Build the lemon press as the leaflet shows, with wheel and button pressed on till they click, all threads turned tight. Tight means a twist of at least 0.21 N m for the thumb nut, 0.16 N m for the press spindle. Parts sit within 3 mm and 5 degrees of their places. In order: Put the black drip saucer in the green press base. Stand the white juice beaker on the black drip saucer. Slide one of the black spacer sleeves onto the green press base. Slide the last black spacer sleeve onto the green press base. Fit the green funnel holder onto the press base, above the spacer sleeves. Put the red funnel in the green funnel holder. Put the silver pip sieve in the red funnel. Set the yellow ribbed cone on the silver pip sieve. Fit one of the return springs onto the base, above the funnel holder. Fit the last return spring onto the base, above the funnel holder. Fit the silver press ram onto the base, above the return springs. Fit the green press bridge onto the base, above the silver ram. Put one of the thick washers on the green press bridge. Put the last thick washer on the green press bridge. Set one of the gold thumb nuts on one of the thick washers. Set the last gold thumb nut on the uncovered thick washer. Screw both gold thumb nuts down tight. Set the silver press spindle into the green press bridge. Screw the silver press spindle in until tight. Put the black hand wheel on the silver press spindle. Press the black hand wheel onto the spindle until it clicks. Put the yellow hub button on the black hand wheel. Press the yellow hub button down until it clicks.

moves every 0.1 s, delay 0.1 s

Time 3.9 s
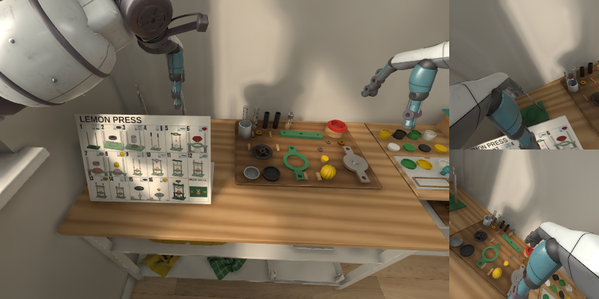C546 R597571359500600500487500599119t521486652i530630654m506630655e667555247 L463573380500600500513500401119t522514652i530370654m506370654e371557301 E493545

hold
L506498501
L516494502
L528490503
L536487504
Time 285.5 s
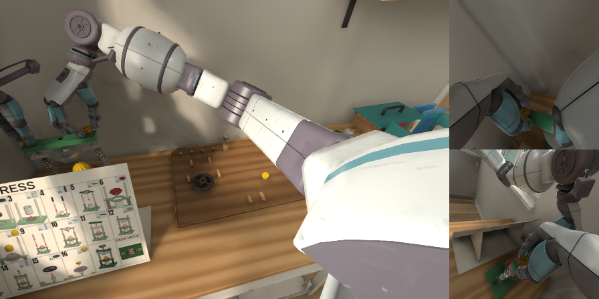C542 R394586372500600500435500424023t521537653i534578655m509582655e509572375 L358587360500600500585500448024t521467653i534423654m509422654e378577240 E448542

R500500500500502500500t501506498i499498499m500496499 L500500500500502500500t501491498i499502499m500502499
R500501500500518500500t501514496i499493498m499492497 L500500500500517500500t501482496i499506498m500506497
R501500499500536499500t502520494i499490497m499490496e534502507 L500500500500536500500t502479494i499509497m500508496
R501500499500545500500t501515496i499493498m500493498 L500500500500545500500t501482495i499507498m500507497
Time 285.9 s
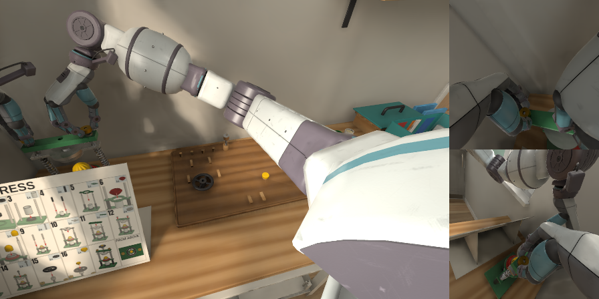C542 R394586372500600500422501438020t521539653i534577654m509580654e512572375 L358587360500600499575500433020t522465653i534424654m509423654e377578238 E448542

R500500499500546501500t503516495i498492497m500492497e530505504 L500500500500546500500t501481495i498508498m499508497
R500500499500546501500t503519494i498491497m500490496 L499500500501546499500t501478494i498509497m499510496
R500500499501546501500t504520494i498490497 L499500500501546498500
R500500499501545500500 L500500500500546499500t501478493e496479504
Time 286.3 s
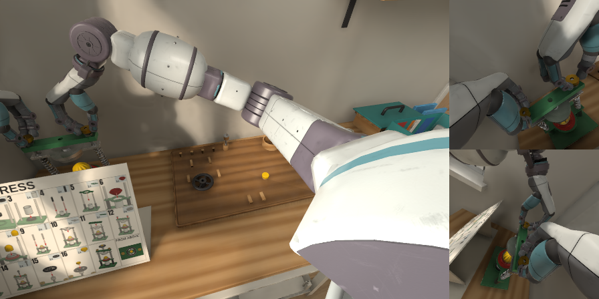C542 R394586372501600500400501502019t521540652i534577654m509580654e524573377 L358587360499600499515499401019t522464653i533425654m509424654e373577232 E448542

R499500499500544500500 L500500500500545499500e495466509
R499500499500544500500 L499499500500544499500e502466519
R499500499501543500500t502512497i499494498m500494498 L499499501500543499500t501487496i499506498m500506497
R499500499501541499500t500502500i500499500m500499500 L500499501500540499500t500498500i500501500m500501500
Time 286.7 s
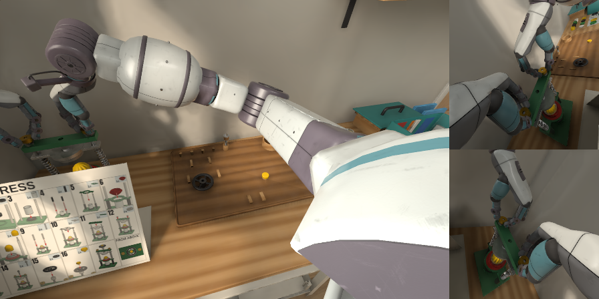C542 R394586372500600499422500563019t521540653i534577654m509580654e522573377 L358588360499600499451499413019t522464653i533424654m509423654e373566236 E448542

R499500500501539499500t500499500i500501500m500501500 L500499501500538499500t499500500i499500500m500499500
R499500499501524499500 L500500501500524500500t499500500i500499500
R500500499501493499500t501500500i500501500m500501500 L501500501499494500500t499500500m500499500
R501500500501470499500t501500500i500501500 L500500500499470500500t499500500i500499500m500498500e479522466
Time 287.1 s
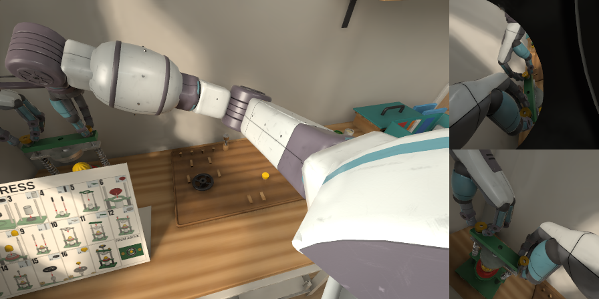C542 R393586371500600500454500589023t520537653i534579654m509582655e510574374 L358587360500600500420500440024t522467654i533423654m509422654e381556251 E448542

R502500500501461500500t500497500i500504500m500504500 L500500499500461500500t499502499i500496500m500496500
R502500500500458500500t500493500i500506500m500505500e532496507 L501500499500458500500t500504499i500493500m500493500
R502500501499456500500m500503500e529490507 L501500501501457500500t500503500i500493500e491531471
R501499502499456501500t500496500m500499500 L500500501501456500500t500501500e503541486
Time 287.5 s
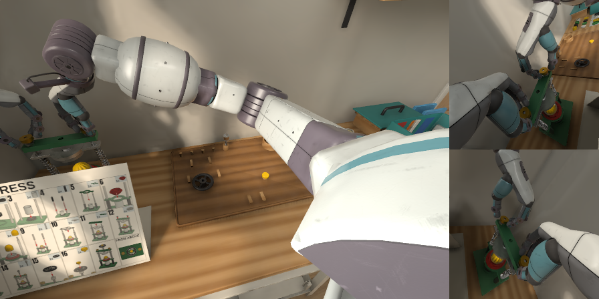C542 R394586372501600501413500549032t521532653i534584654m509586655e521573377 L358587360500600498467498406032t521470653i533418654m509417654e372565236 E448542

R501500503498456501500t500499500m500499500 L500501501501456500500e506535493
R500500503498456501500 L499500501501456501500
R499499502499456501500 L499500500500456501500
R499500500499456500500t500503500i500498500m500498500 L499501499500456501500t500498500i500501500m500502500
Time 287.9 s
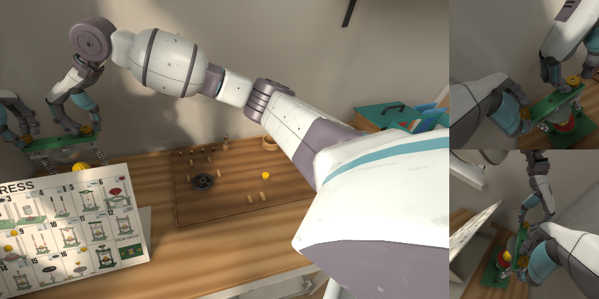C542 R394586372500600501401501485035t521530653i534585654m509585655e526571378 L358587360501600500532499405035t521470653i533414654m509415654e373577231 E448542

R499500501499455500500t500505500i500495500m500495500 L499500500500455501500t500495500i500504500m500505500
R499501502499454500500t500505500m500495500 L500500501499454501500
R499500501499468500500t500504500i500495500m500495500 L500500501499468501500t500496500i500504500m500505500
R499499500499487499500t500504500i500495500m500500499 L501500501499487502500t500501500i500504500m500505500
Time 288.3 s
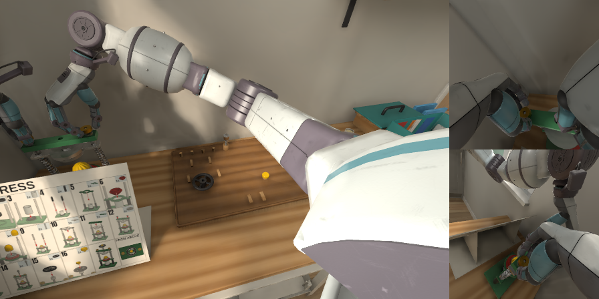C542 R394586372499600501430500428026t521535653i534580654m509581655e514571376 L358587360501600500583499444027t521466653i533418654m509419654e377578238 E448542

R500499499500497499500t500504500i499500500m500501500 Li500504500m500505500
Rt500501499i499498499m500498499 L500499499i500504500m500505500
R501500500500501500500t501510497i499494498m500493498 L500500499500501500500i500504500m500499500
R501500500500516500500t502519494i499490497m499490496e517499504 L500500500500516500500i500501500
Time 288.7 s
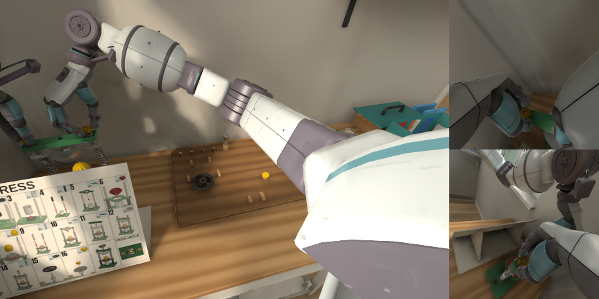C542 R394586372500600500435500424023t521536653i533579654m509580654e510571375 L358587360500600500585500448024t521467653i533423654m509424655e379578240 E448542

R501500499500535499500t502523493i499488497m499489496 L500500500500535500500t501493499i500502499m500504498
R502499498500544500500 L501499499500544500500t501484496i499505498m500510497
R501500499500545501500 L500500498500545499500t502476493i499509497m499513495
R500500499500544501500m500488496e518512500 L499500499500545499500t501479494e492495489
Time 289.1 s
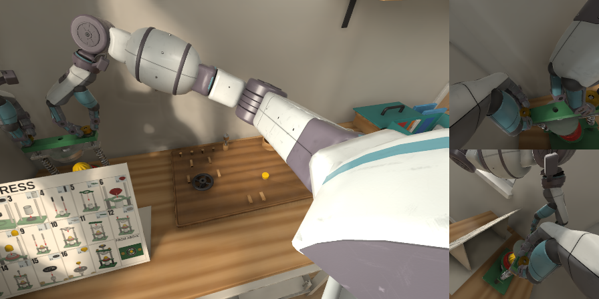C542 R394586372501600500406501466019t520539653i534577654m509580654e520571377 L358587360499600499550499413020t523464653i533424654m509423655e375579234 E448542

R500500499501545500500t504521494i498491497e506519496 L499500500500545499500t500480494i498510497m499513495
R500500499501546500500 L500500500500545498500e497484504
R500500499501545500500 L500500499501545498500t499479494e496472508
R500500499501544500500 L499500499501545499500i499509497e500467516
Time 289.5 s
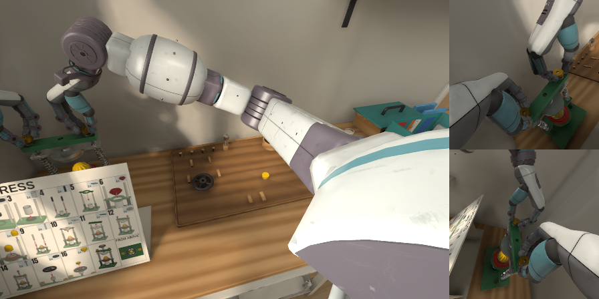C542 R394586372500600500405500532019t520539653i534577654m510580654e524576376 L358587360499600499485499401019t523464653i533425654m508424654e373574232 E448542

R500500499501544500500t503514496i499493498m499491497 L499499499500544499500t499485496i499507498m500509497
R500500500501542500500t501504499i500498499m500497499 L500500500499541499500t500496499i500502499m500503499
R499500500501539499500t499499500i500499500m500500499 L500500500499539499500t500501500i499500500m500500499
R499500499501528499500i499500500m500501500 L500500500499528500500
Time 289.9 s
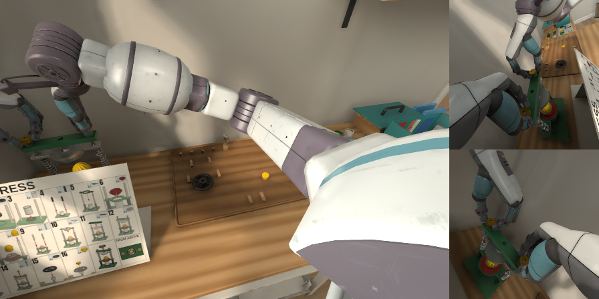C542 R394586372499600500442500582021t521538653i534578654m510581655e515577375 L358588360500600500429500429020t524465653i533424654m508424655e376562243 E448542

R500500499501500499500t500500499i499501500m500501500 L500500500499499500500t500501500i500499500m500499500
R501500499500474499500t500499500m500501500 L500499500499474500500m500499500e481519468
R502500500500462499500t500497500i500504500m500503500 L500500499500462500500t499502499i500497499m500496500
R502499500500458500500t500493500i500506500m500506500e532496508 L500499499501458501500t499505500i500493500m500492500
